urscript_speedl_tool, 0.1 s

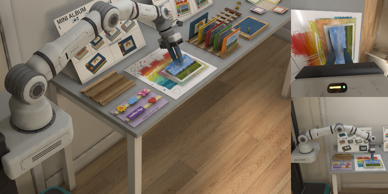R 162 1247 1753, 39 84 -36, 63 -53 -57, 26. Base. Camera 1286, 1 64 77, 100 -1 0

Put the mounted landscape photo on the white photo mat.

speedl(in_tool([0.001, -0.001, 0.008, 0.50, -0.01, -0.01]), a=5)
rq_move(178)
set_base([0.000, 0.000, 0.00])
